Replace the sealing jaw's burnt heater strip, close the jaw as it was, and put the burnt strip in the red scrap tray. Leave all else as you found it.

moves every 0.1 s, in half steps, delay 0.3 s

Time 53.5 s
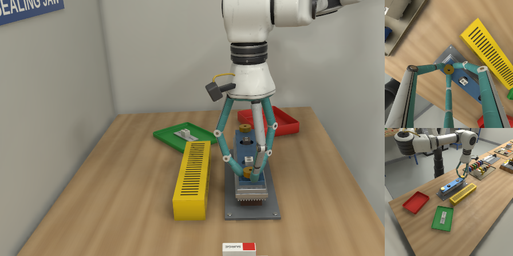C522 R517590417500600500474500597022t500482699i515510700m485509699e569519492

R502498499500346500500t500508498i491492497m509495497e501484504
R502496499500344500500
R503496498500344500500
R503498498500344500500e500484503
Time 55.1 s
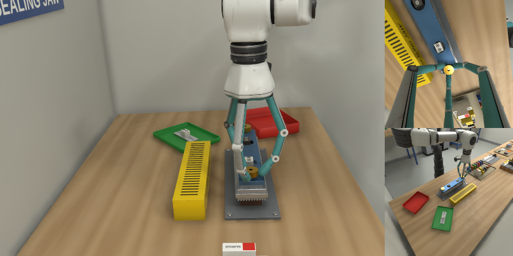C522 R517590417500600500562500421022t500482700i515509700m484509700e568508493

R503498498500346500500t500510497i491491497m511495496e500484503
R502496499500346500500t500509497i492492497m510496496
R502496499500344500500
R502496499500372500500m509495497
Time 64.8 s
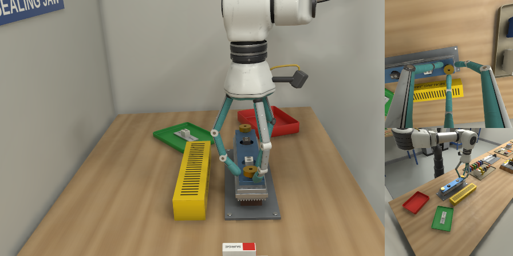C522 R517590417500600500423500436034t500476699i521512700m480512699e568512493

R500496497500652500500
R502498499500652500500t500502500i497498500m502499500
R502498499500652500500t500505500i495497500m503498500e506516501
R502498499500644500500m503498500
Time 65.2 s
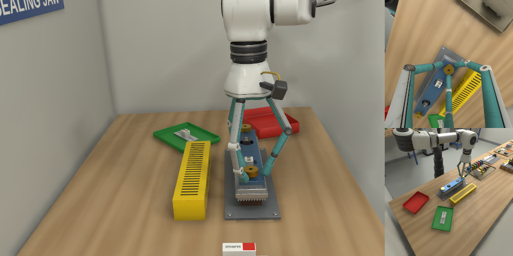C522 R517590417500600500402500518034t500476699i521512700m480512699e568514493

R502496499501604502500t500505500i495497500m503498500
R503498498t500505500i495497499m503498500
R503498498500520500500t500499500i499500499m503498500
Rt500501499i497500499m500500501
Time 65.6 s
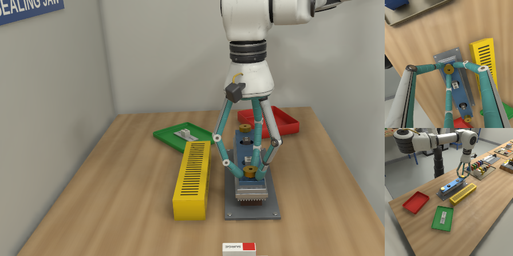C522 R517590417500600500449501586026t500481699i517509700m483510699e569517492

Rt500505498i491496497m505497498
Rt500510497i486493496m510494496
R502498499501474502500t500511497i485492495m512493495
R502498499501426502500
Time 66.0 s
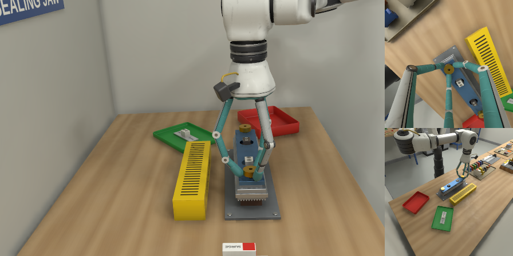C522 R517590417500600500463501593025t500481699i517509700m484510700e569518492

R503498498500382500500t500508498i488494496m509495497e497482502
R502496499502356499500i489493496m509496497
R502496499502348499500
R502496499500346500500i489492496
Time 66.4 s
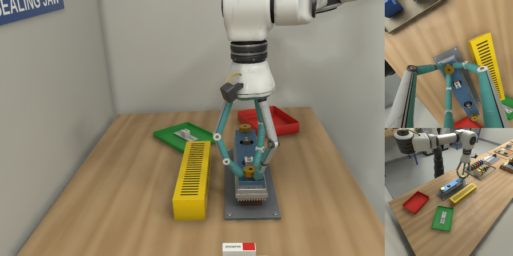C522 R517590417500600500443500582022t500483699i515509700m484508699e569517493

R502498499500346500500e501484504
R502496499500346500500
R502496499500344500500m510497497
R503496498500344500500
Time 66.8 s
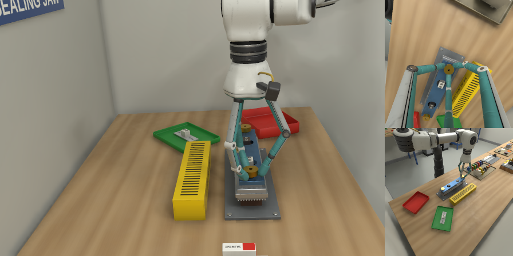C522 R517590417500600500400500510022t500483699i515509700m484509699e568515493

R502496499500344500500e500482503
R502496496500346500500
R502496496500346500500
R502498496500346500500
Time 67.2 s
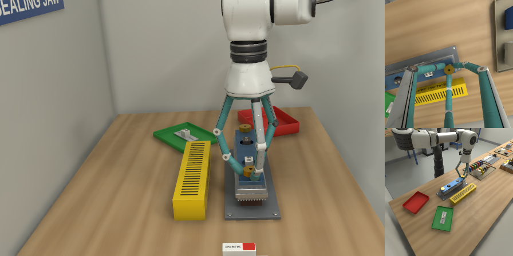C522 R517590417500600500430500429022t500483699i515509700m484509699e568512493

R503498498500344500500i488492496m511495497e501488502
R503496498500344500500t500509497i487491495m512494496
R502496496500346500500t500510497i486490494m514494495
R503498498500346500500t500511497i485490494m515493495e500484503
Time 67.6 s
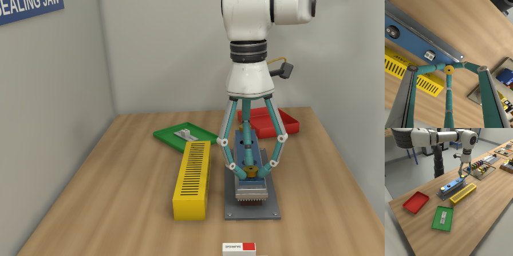C522 R517590417500600500511500401022t500483699i516509700m484510699e568510493

R503498498500346500500i485491494m514494495
R503498498500344500500
R503496498500346500500
R503496498500346500500e502490503
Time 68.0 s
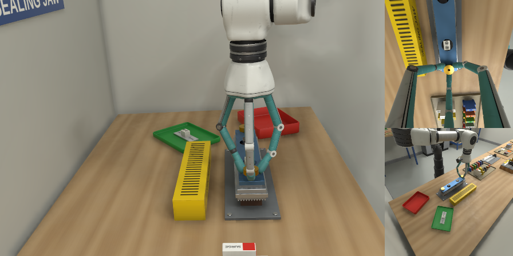C522 R517590417500600500584500446022t500483699i516508699m485509699e568508493

R503496498500346500500
R502496499500344500500
R502494499500372500500
R502488499500418500500
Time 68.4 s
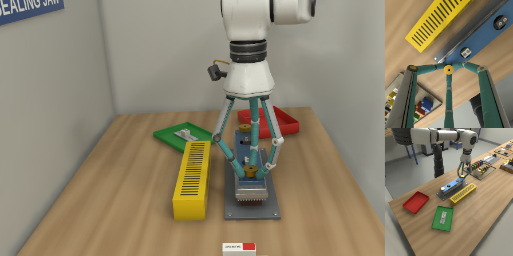C522 R517590417500600500595500531022t500483699i516508699m485509699e567506493

R503480498i484492494m513493496e504488505
R503472498t500509497i486493495m510494497e504484505
R502472499t500507498i488494496m508495498e504484505
R502480499m509495497e504488505
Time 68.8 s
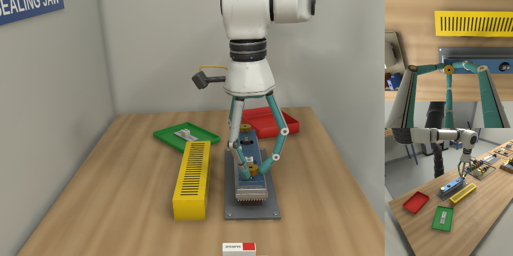C522 R517589417501600500555500584022t500483699i516508699m485510699e567504493

R500488497i489493496m510496497
R500492497
hold
hold
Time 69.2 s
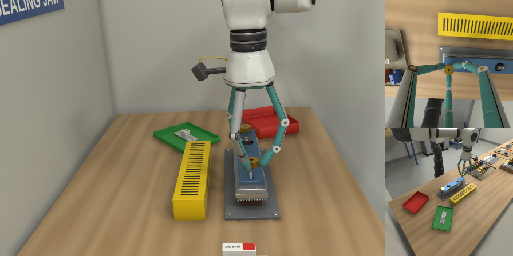C522 R517585417500600500553500585022t500483699i515509699m484509699e567502493

hold
R518490501500528500500
R535484504500558500500
R562488509500594500500
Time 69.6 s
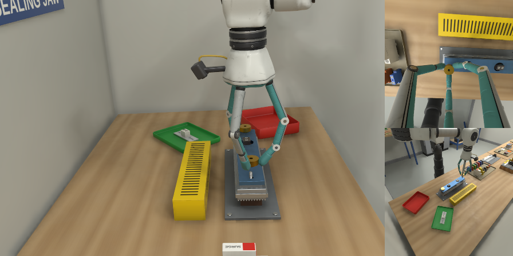C522 R517585417500600500553500585022t500483699i515509699m484510699e567501493

R576498511501616502500
R581518512500630500500t500507498i488492496m511495496e542518539
R578534511500636500500t499509498i487491495m513494496e542520539
R570550510500640500500t499510497i485491494m514494495
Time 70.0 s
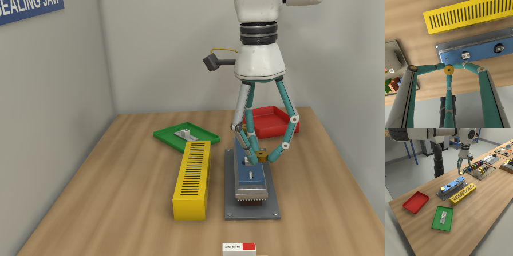C522 R523583418500600500579500562022t500483699i515509699m484510699e570501495

R563562508500640500500i484491494m514493495
R555568506502640499500
R546572505502638499500
R535570504500626500500
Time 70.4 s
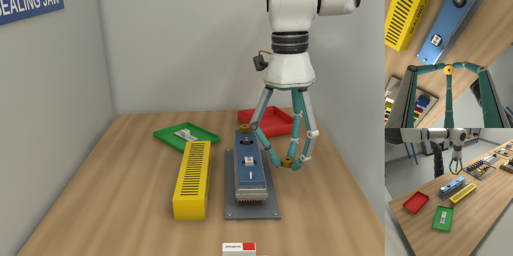C522 R536589420500600500599500489022t500483699i515509700m485510699e576505501

R524564502500610500500
R513548500500576500500
R506532498500546500500t500508498i488493496m511495497
R503516498t500503499i496498499m504498499
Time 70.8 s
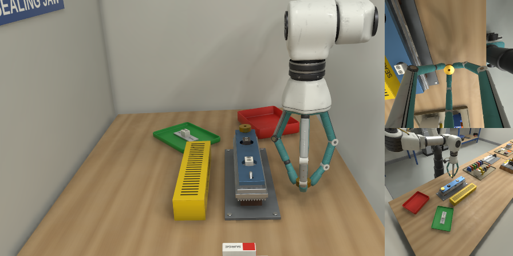C522 R543601422500600500564500423022t500483699i515509700m485510699e580514504

Rt500499500i501500500m499500500
Rt500498500i501500500m499501500
Rt500498500i502501500m499501500
Rt500498500i502501500m498501500
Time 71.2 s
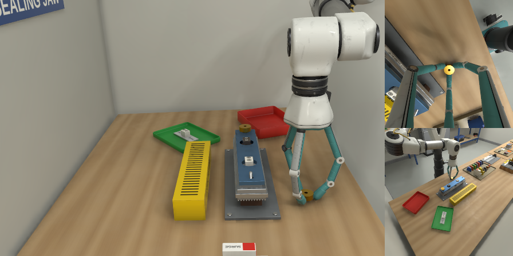C522 R544607422500600500540500408023t500483699i516509700m484510700e582520504

Rt500495500i506503500m495503500
Ri506504500m494503500
Ri506503500m495503500
Rt500499500i504502500m496502500
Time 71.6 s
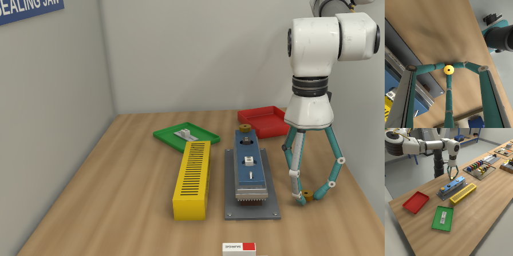C522 R544607422500600500540500408027t500480699i517510700m482511699e582520504

hold
hold
hold
Ri499499500m500499500
Ri498499500m502499500
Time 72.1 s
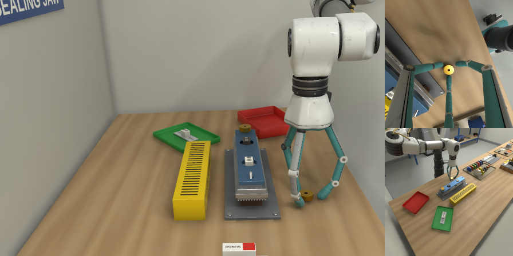C522 R544607422500600500540500408039t500476699i523513699m476514699e582520504

R500500497
Ri498499500m502499500
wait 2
R502492499
R502482499500506500500
R500462503500528500500e507480510
R499446506500556500500e510474513
R494436515501590502500e516474518
R489436526500614500500e523478520
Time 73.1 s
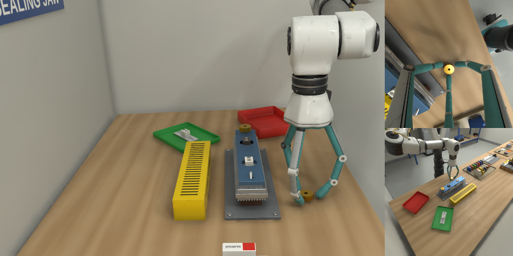C522 R544606422500600500539500408037t500476699i521512699m478513699e582519504

R485440536500630500500e529478526
R482446546500634500500e532478526
R480452550500636500500e535480526
R478456554500636500500e536484525
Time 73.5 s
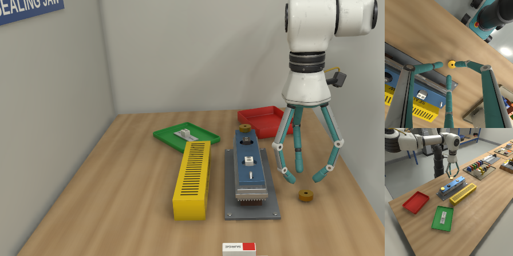C522 R543596425500600500489500401037t500476699i521512699m478513699e583516506

R476462558500638500500e535482524
R477466560500636500500
R474472562500636500500
R474474562500636500500
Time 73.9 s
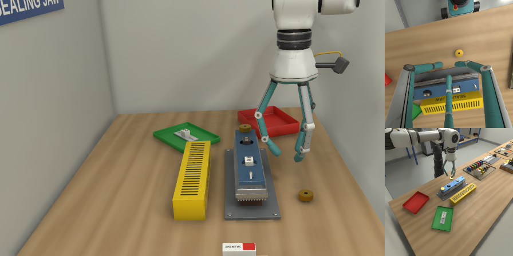C522 R539588434500600500422500438037t500476699i521512699m478513699e588512510

R474478565500638500500
R474482565500638500500e528490514
R474484565500636500500e528492514
R474484565500636500500e524488512
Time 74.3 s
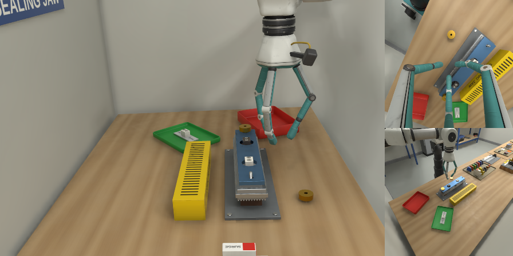C522 R534584445500600500401500512037t500476699i521512699m478513699e594510513

R474484565500636500500
R474486565500636500500
R474488565500636500500
R474492565502634499500
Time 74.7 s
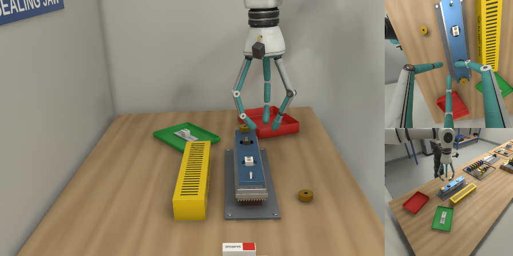C522 R529582456500600500439500579037t500476699i521512699m478513699e598509516

R476500558503624500500
R480510550503606500500e511500504
R487516532501570502500
R495514516501536502500
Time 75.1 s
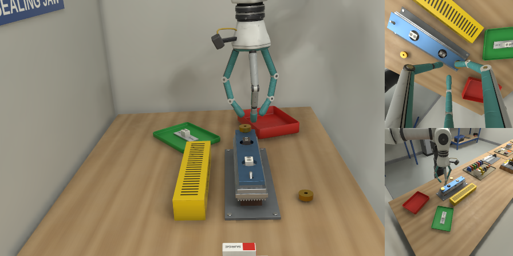C522 R524580467500600499512501599037t500476699i521512699m478513699e601508517

R500510503
R502506496
R502502496500500500500
hold
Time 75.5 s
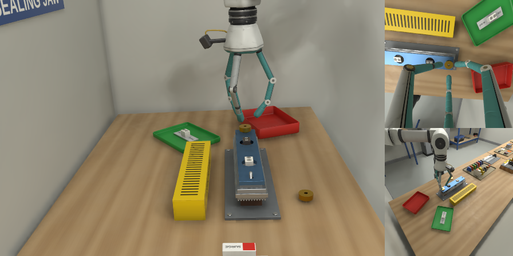C522 R522583473500600500549500587037t500476699i521512699m478513699e602508518

hold
hold
R500510497
R500522497500498500500
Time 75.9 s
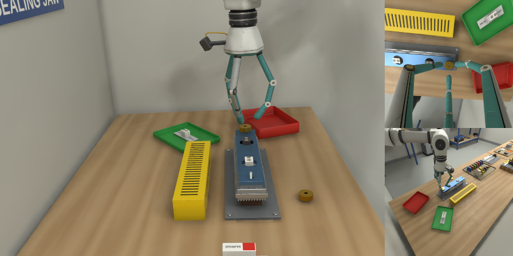C522 R522584473500600500550500587037t500476699i521512699m478513699e602509518

R500532497
R503532498
R503526498
R503518498t500502500i498499500m502499500
Rt500505500i496498500m504498500
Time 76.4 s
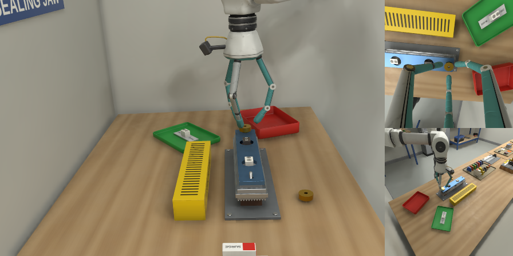C522 R522587473500600500549500587037t500476699i521512699m478513699e602510517

R500504497i496498500m504498500
Rt500504500i496498500m504498500
Rt500504500i496498500m504498500
Rt500505500i496498500m503498500
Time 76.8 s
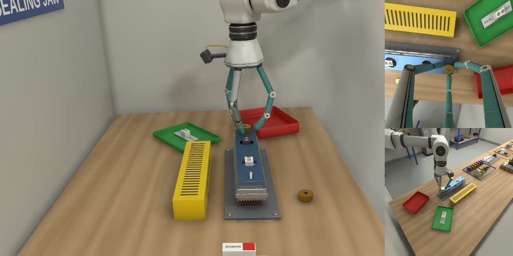C522 R522591473500600500549500587033t500478699i520511699m480512699e602511517

Rt500499500i501500500m504497500
Rt500503499i496497499m504497499
Rt500507497i490494496m509495496
Rt500512496i485491494m513492495
R503498498500492500500
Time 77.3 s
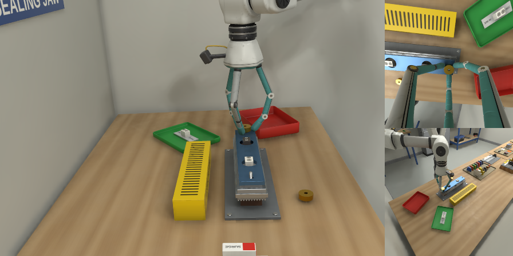C522 R522591473500600500549500587026t500481700i517510700m484510700e602511517

R503498498500450500500
R503498498500402500500i487491495m512493496
R502498496500366500500i488490495e501492502
R502498496500350500500i491486496m514496496
R502498496500346500500
